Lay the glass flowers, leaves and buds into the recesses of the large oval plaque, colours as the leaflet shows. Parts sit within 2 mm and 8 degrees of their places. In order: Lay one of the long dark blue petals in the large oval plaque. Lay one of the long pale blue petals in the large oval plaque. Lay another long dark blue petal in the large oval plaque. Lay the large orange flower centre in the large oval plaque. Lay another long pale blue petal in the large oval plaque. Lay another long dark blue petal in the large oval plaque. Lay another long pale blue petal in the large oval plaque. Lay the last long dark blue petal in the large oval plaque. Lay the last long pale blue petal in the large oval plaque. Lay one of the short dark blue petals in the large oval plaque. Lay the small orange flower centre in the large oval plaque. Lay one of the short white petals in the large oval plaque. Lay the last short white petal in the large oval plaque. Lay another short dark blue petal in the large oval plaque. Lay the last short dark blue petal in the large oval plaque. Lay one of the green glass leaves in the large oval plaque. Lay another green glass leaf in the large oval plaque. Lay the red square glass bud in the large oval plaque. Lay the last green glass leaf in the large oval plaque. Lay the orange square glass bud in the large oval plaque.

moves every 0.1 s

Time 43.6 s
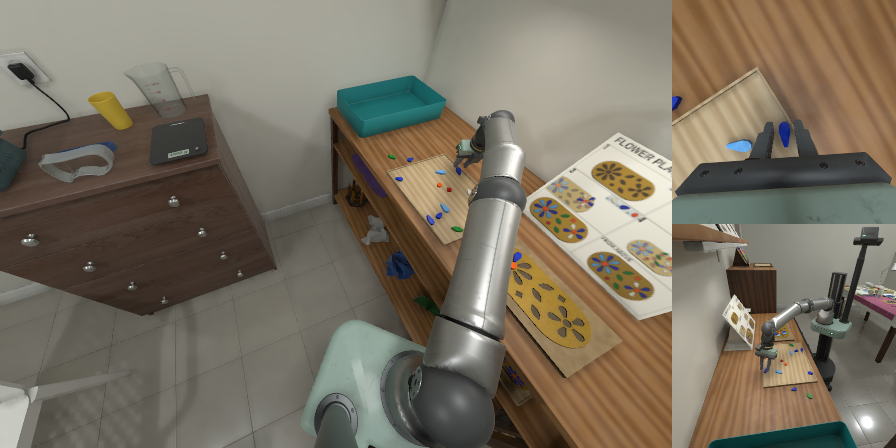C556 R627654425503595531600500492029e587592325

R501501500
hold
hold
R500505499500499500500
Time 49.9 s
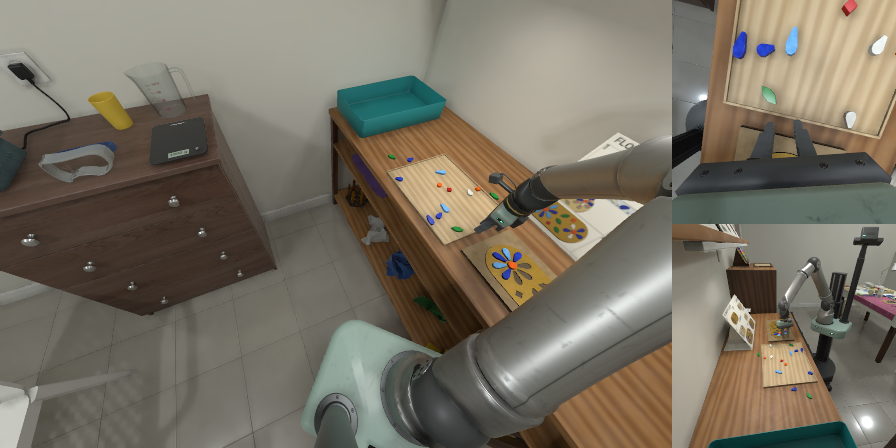C556 R616648345488598514576500565027e585535279

R474504547493507494500
R475506543493507494500
R478509537494506495500
R483511527495504497500
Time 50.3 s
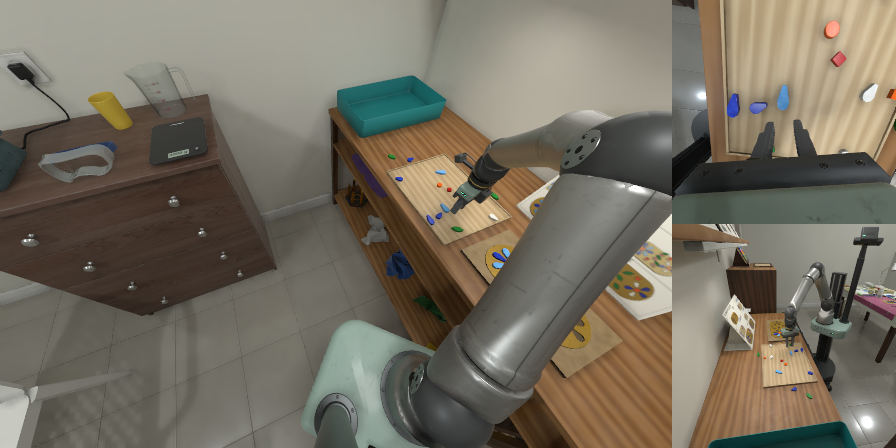C556 R603651367498600503583500556027e578541295

R489512517497503498500
R495509508
R499506502
hold
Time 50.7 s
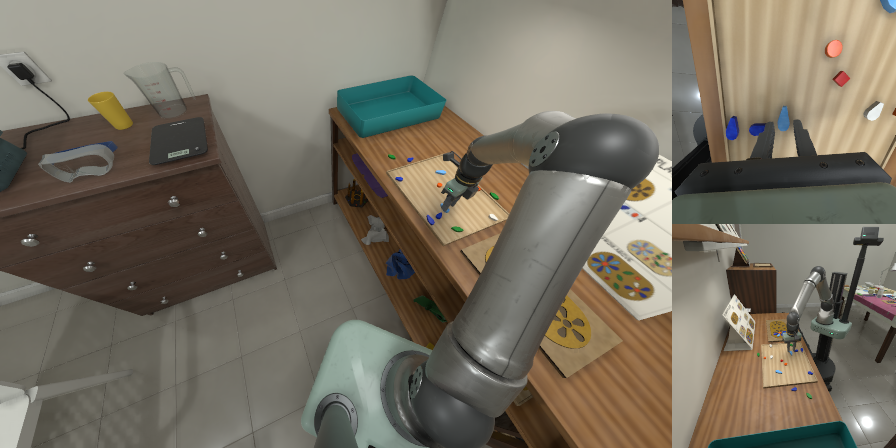C556 R600655372500600500584500554027e576545301

hold
hold
hold
R500502500
R499504500500499500500
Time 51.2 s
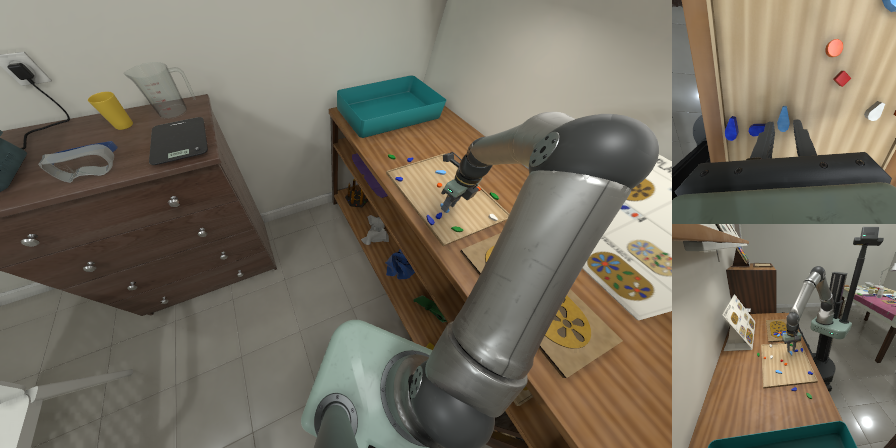C556 R601656372500600500584500554027e576545301

R499507499
R500507500
R501505500
R500501500
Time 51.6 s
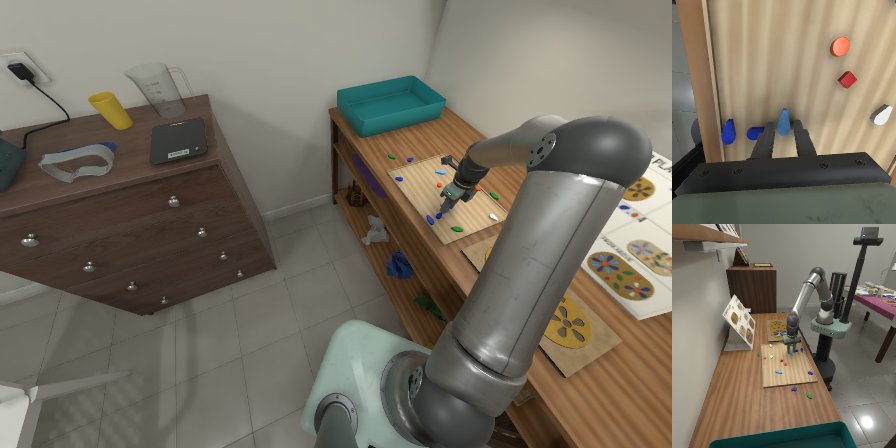C556 R600658372500600500584500555027e577546302

hold
R500500500500500500496
R500500500
R500500500500500500496
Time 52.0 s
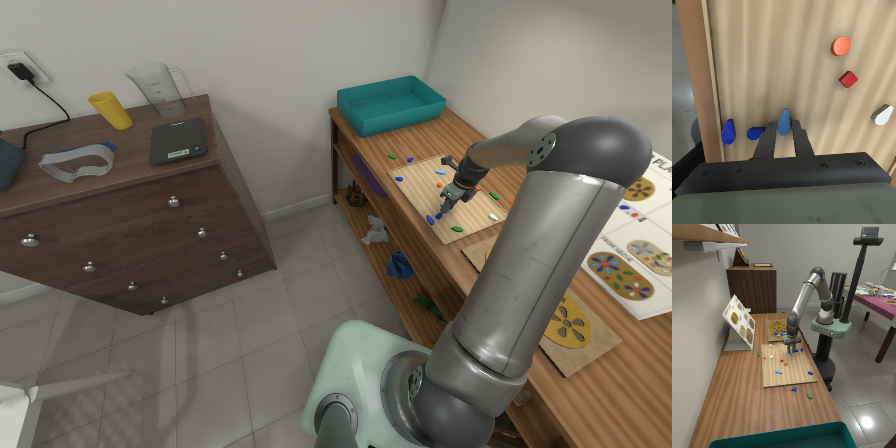C556 R600658371500600500584500555023e577546302

hold
R500500500500500500496
hold
hold
hold
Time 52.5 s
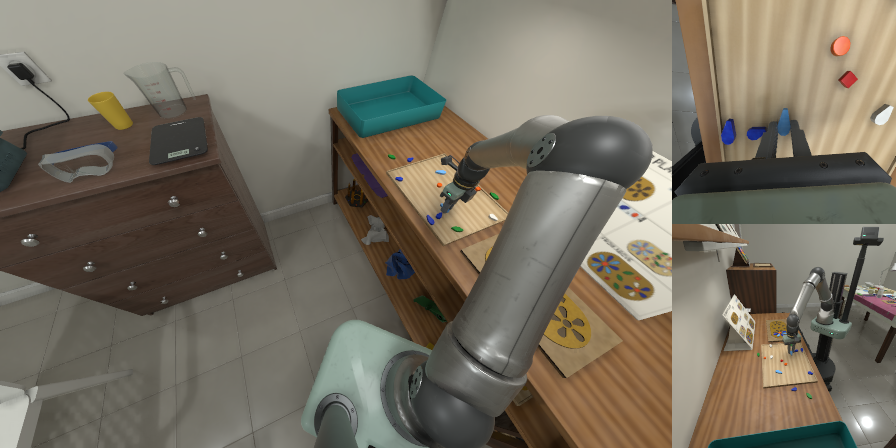C556 R600658371500600500584500555018e577546302

R500494500
R501487499
R504483492500501500500
R509483482500503500500
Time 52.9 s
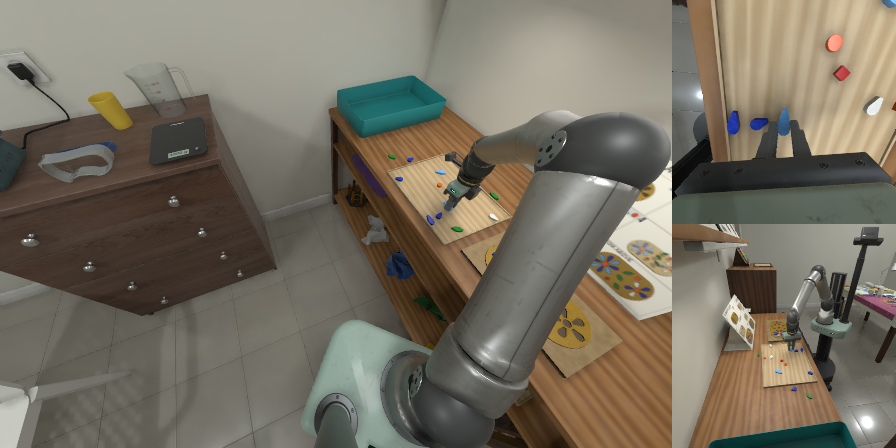C556 R602653369500600500584500554018e576544299

R516484469500506500500
R522487457499508500500
R526490450499508500500
R527493447500509500500
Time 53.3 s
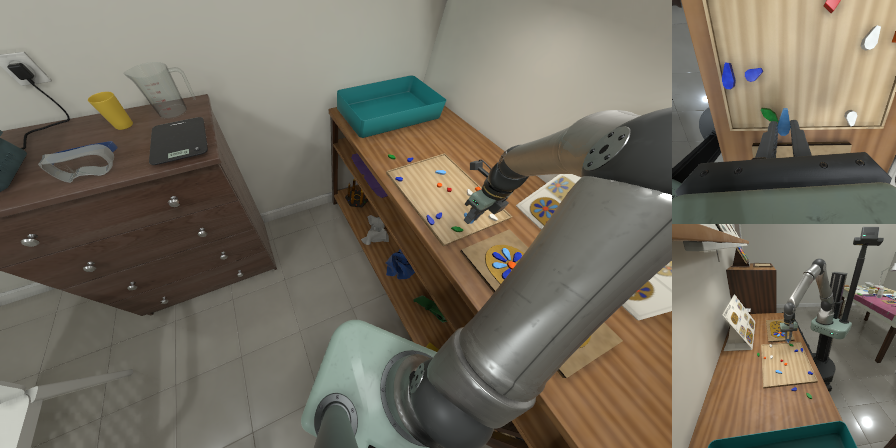C556 R612647350500600500590500543018e577536287

R528496446500510500500
R528497446499509500500
R528500446499509500500
R527502446500509500500
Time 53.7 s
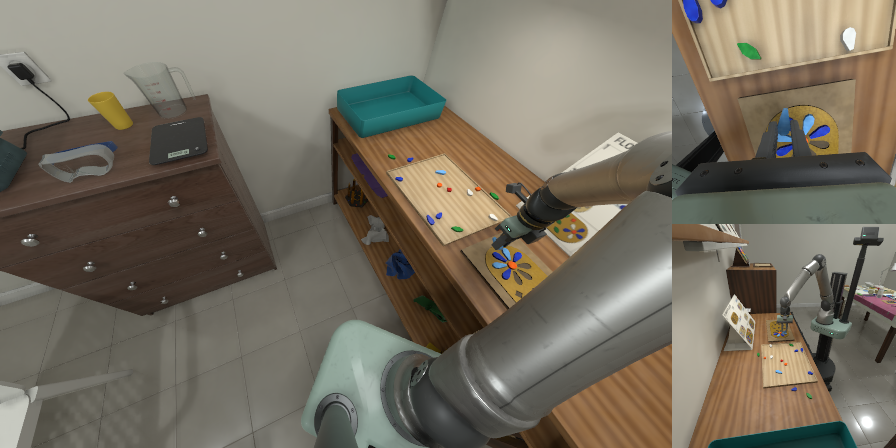C556 R624647325500600500595500530018e578530275

R527505449500509500500
R524508454500508500500
R518512466500506500500
R511515477499504500500
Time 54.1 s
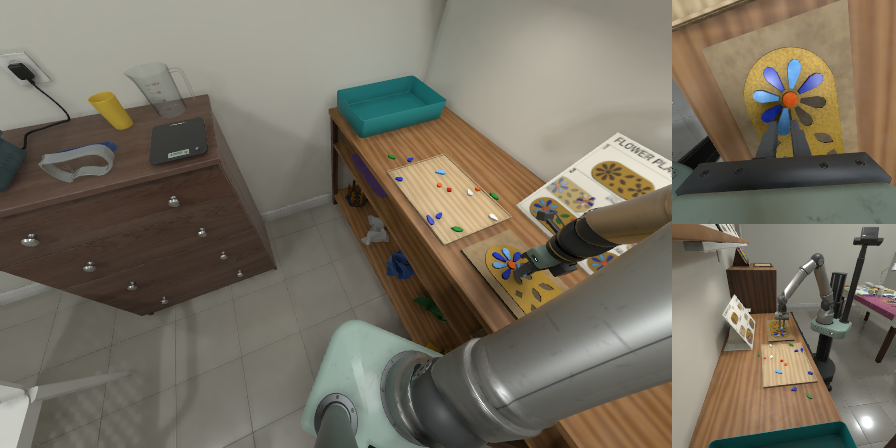C556 R633651308500600501598500519018e581529268

R506513489499502500500
R502508497
R500505500
hold
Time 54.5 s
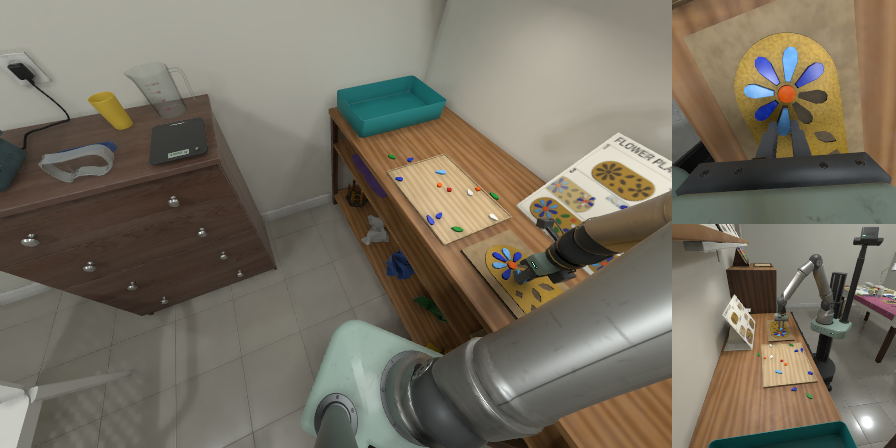C556 R634654306500600500598500518018e584530269

hold
R500500500
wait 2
R500503501
R500505501500501500500
R500506501
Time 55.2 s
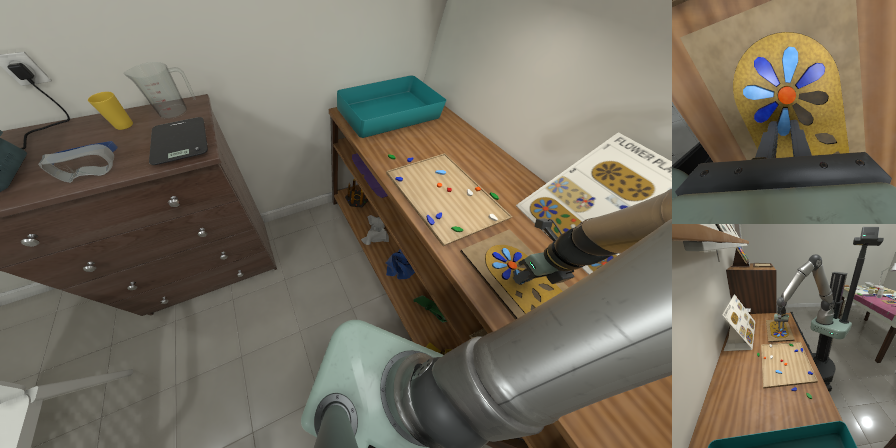C556 R634656306500600500598500518018e584531270

R499505500
R500503500
R500501500
hold
hold
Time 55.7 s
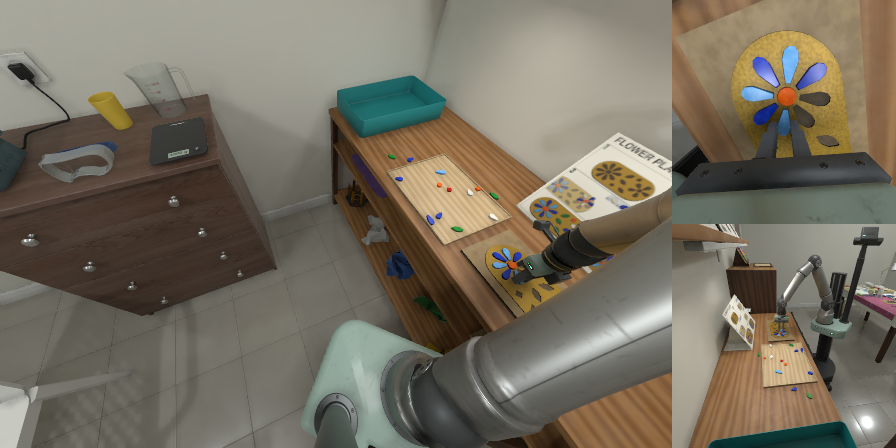C556 R634657306500600500599500517018e585531270

R500501500500500500510
R500501500500500500506
R500500500
hold
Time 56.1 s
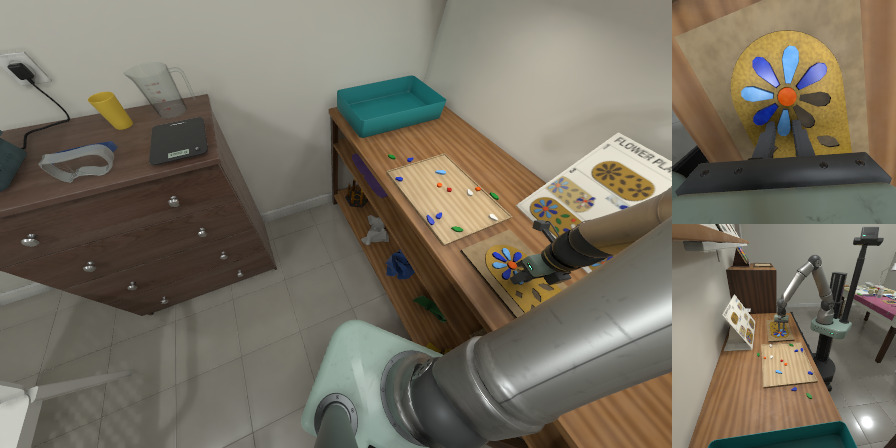C556 R634657306500600500599500517024e585531270

hold
hold
R500494500
R499488501500500500505
R494484506500499500500
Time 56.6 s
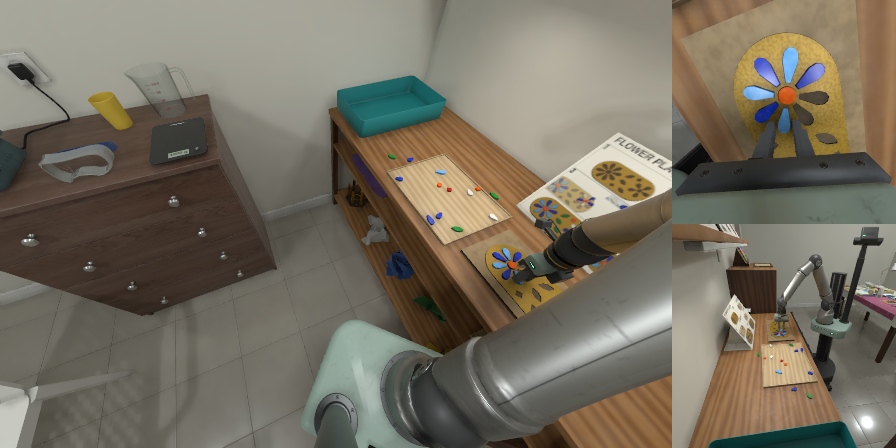C556 R634655306500600500599500517029e584530269

R486484514500498500500
R476486525500496500500
R467489535500495500500
R461493541500495500500
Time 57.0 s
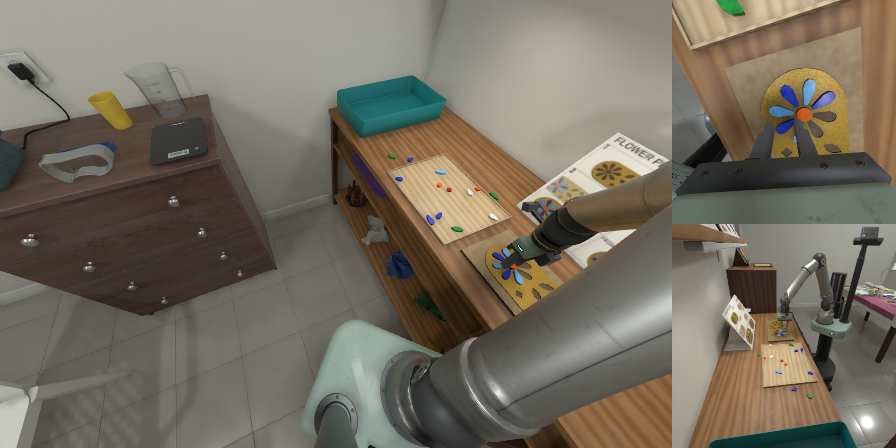C556 R624648317500600500597500523029e577528270

R459495543500495500500
R458498544500494500500
R459500544500494500500
R458503544500494501500
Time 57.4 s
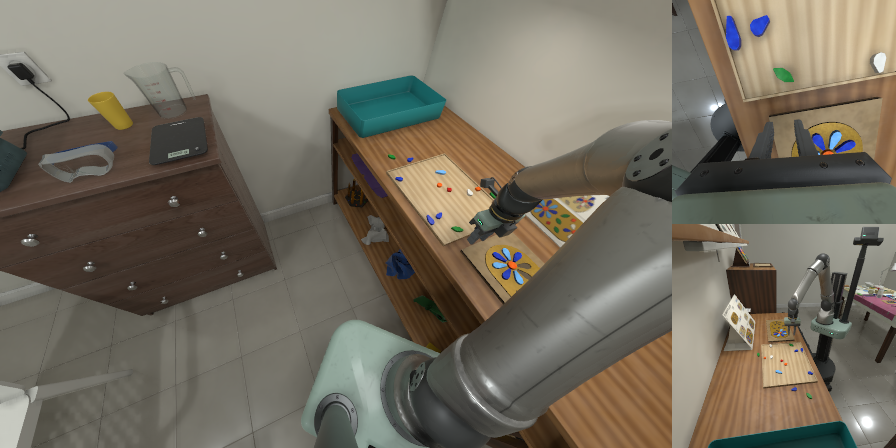C556 R605647336501600500595500531029e571529277

R459505543500494501500
R461508541500494500500
R465510536501495500500
R475513526501497500500
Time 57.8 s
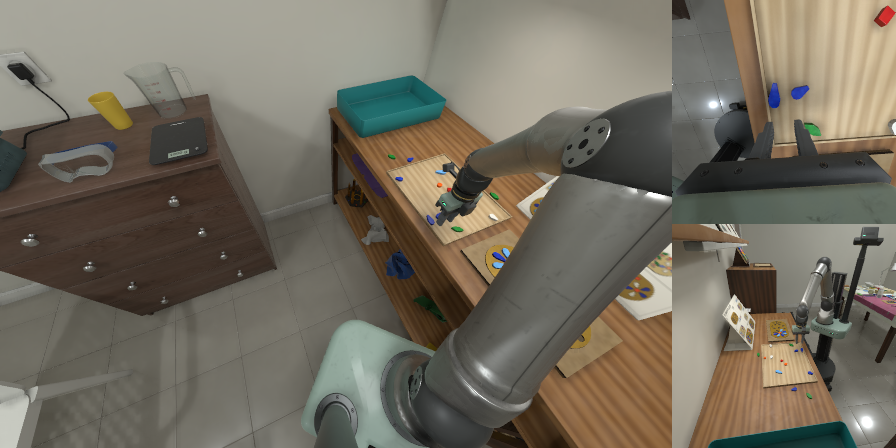C556 R588650354500600500592500539029e568533288

R485514516500498500500
R493511508
R498506503
R500503500
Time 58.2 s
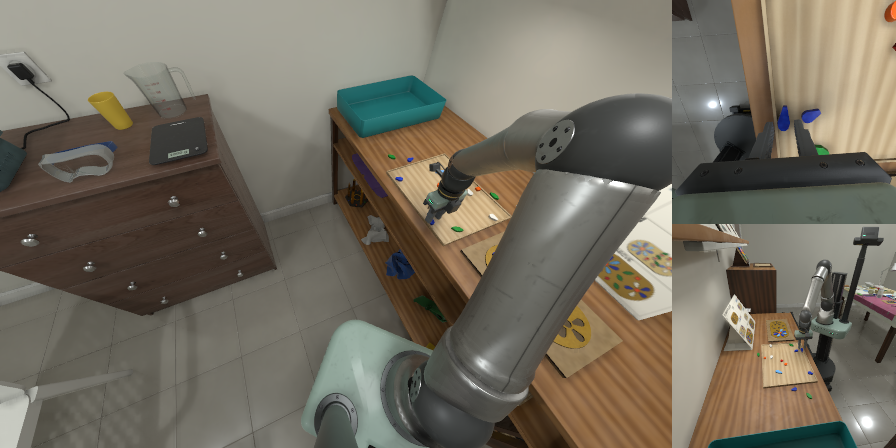C556 R584655358500600499591500541029e568536293

hold
hold
hold
R500504500501499500500
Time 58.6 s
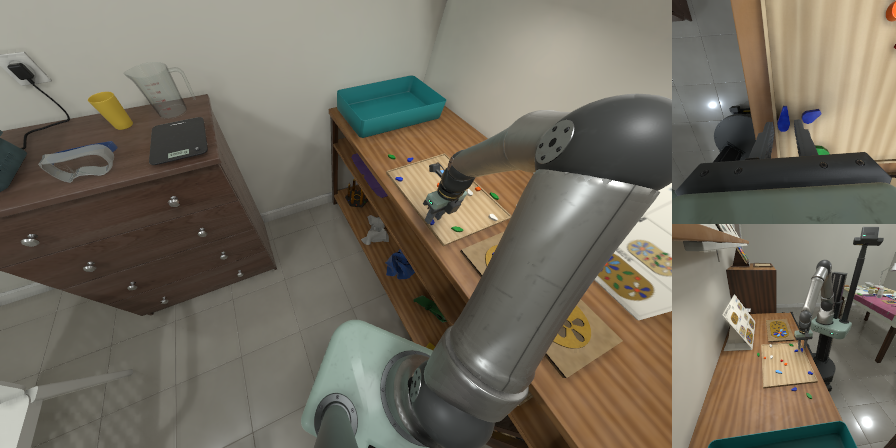C556 R584655358500600500591500540029e568536293

R500508499501499500496
R500506499
R500502500499500500496
R500500500500500500496
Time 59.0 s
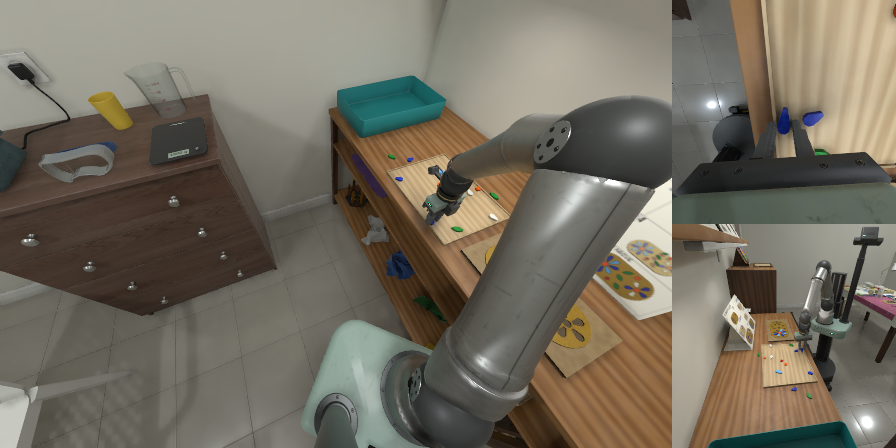C556 R584658358500600500591500541021e568537294

R500500500500500500496
R500500500500500500496
R500500500500500500496
hold
R500500500500500500496
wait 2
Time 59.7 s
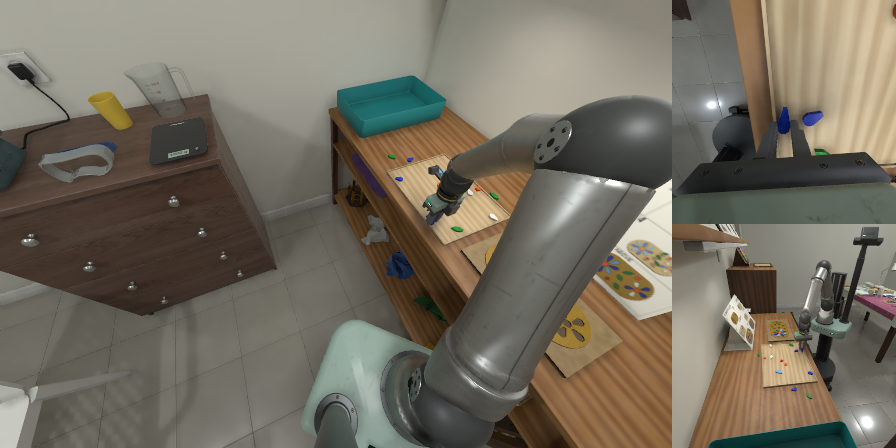C556 R584658358500600500591500541018e568537294

R500494500
R501487499
R507483494500498500500
R516483487500495500500
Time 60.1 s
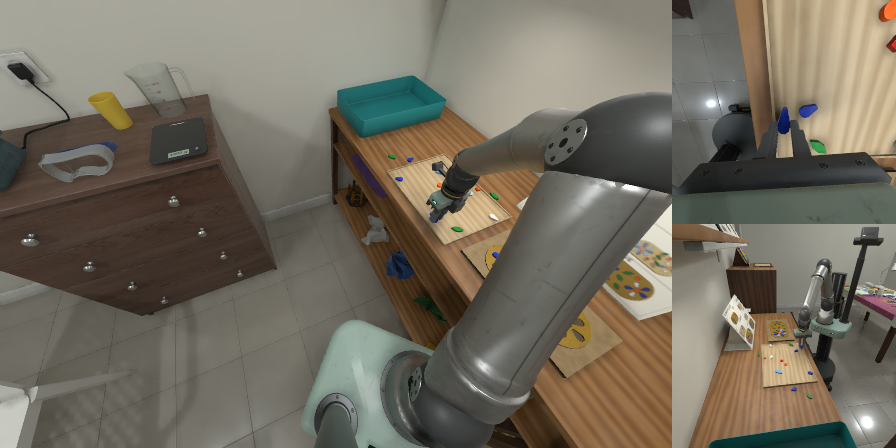C556 R585653357500600500591500543018e568535291

R529484476500493500500
R538486468500490500500
R544490463500489500500
R547493461499488500500
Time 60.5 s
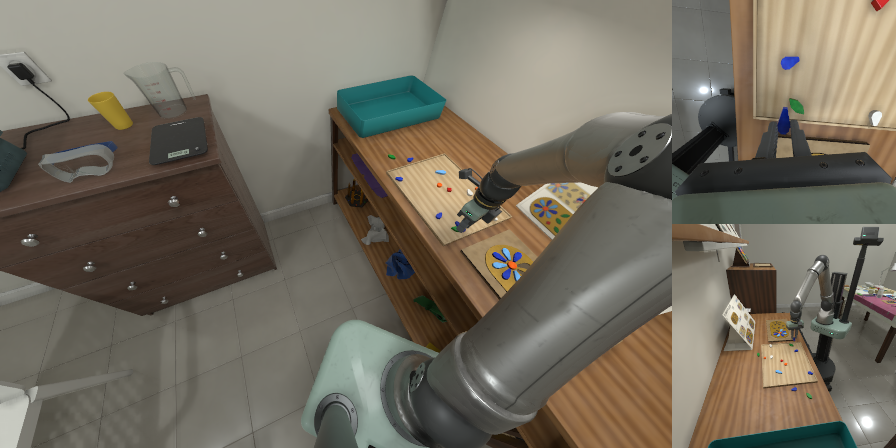C556 R604647342500600500582500557018e573530280

R548495459499488500500
R548497460500488500500
R547500460500487500500e514499485
R547503460500488500500
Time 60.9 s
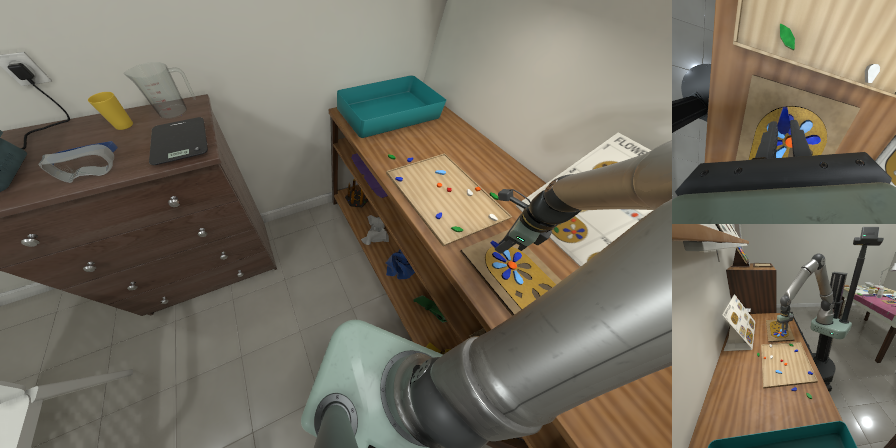C556 R622646326500600500572500570018e579529271

R545506462500488500500
R542509465500489499500
R531512474499492499500
R520514483500495499500
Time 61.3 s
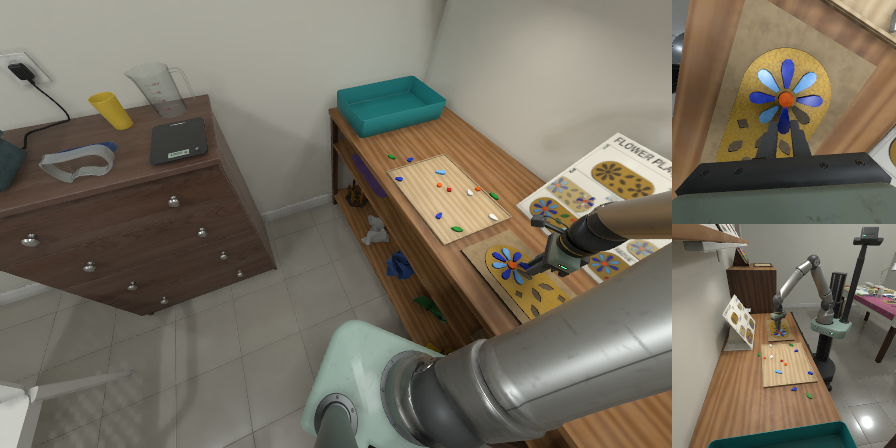C556 R641650310500600500559500581018e588531267

R510513492
R503508498500499500500
R500505500
hold
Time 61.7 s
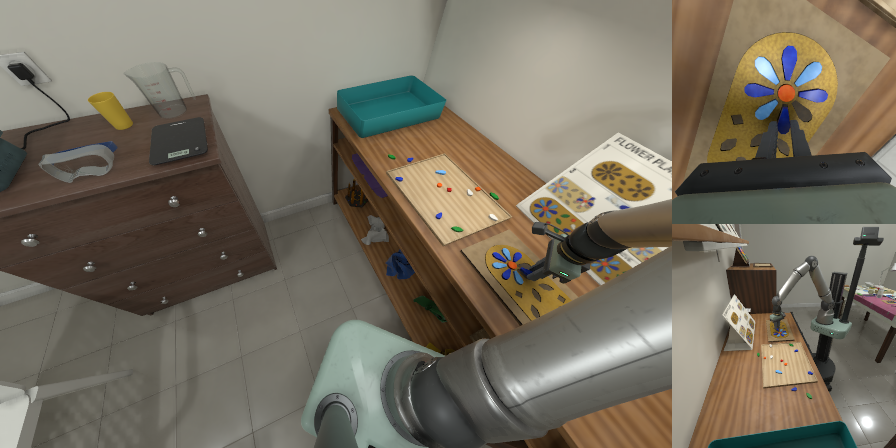C556 R642654309500600500558500582018e591533267

R500501500
hold
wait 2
R499502501
R499505501
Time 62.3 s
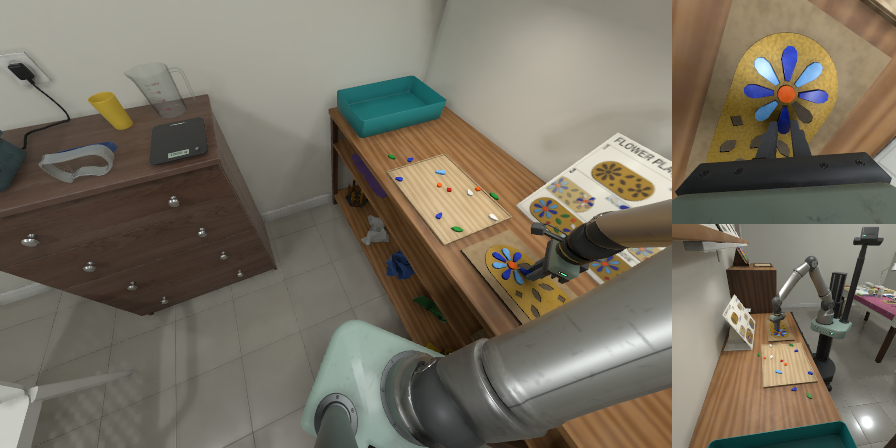C556 R642654309500600500558500582018e591533268

R500506500
R500505500
R500503500
hold
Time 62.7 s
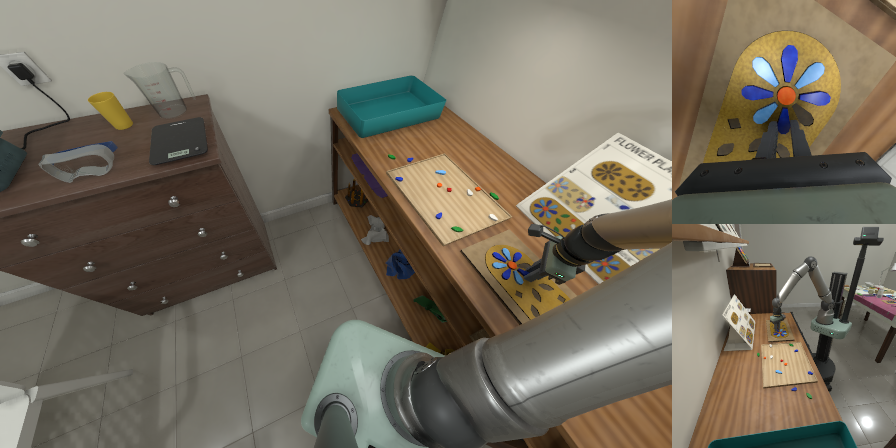C556 R642656309500600500558500582018e592534268

hold
R500500500500500500510
R500500500500500500506
hold
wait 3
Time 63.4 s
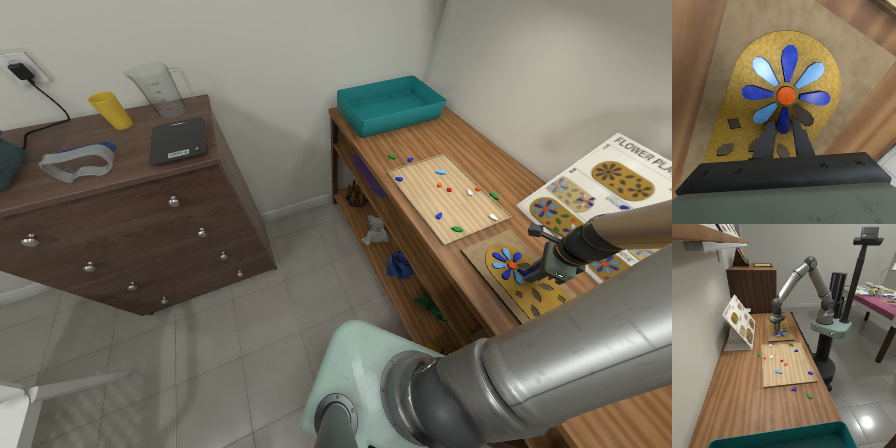C556 R642656309500600500558500582024e592534268

R500496500
R499491501500500500505
R497486508499499499500
R494484519499497498500
